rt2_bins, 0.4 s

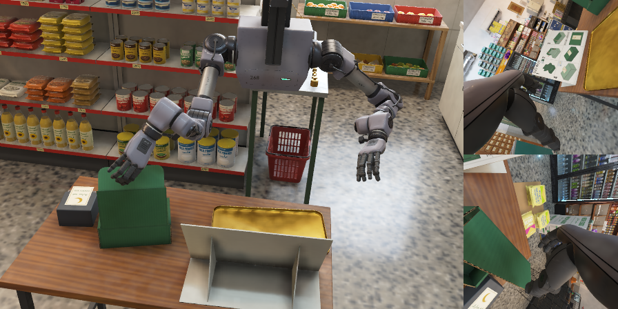R 650 -451 308, -20 -69 -69, 96 1 -29, 75, tips 15 2 124, 25 92 126, 5 92 125, -15 92 122, -37 90 109. L 480 345 224, 61 14 -78, -65 66 -38, 96, tips 15 12 123, 26 -105 124, 5 -106 125, -16 -106 122, -40 -102 103. Base. Camera 1900 -87 1137, -86 -3 -52, -5 100 4

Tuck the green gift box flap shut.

0 134 158 104 134 194 154 56 128 128 128 128 128 128 128 128 128 128 128 128 128 128 128 128 128 128 128 128 128 0 128 128 128 128 128 128 128 128 128 128 128 128 128 128 128 128 128 128
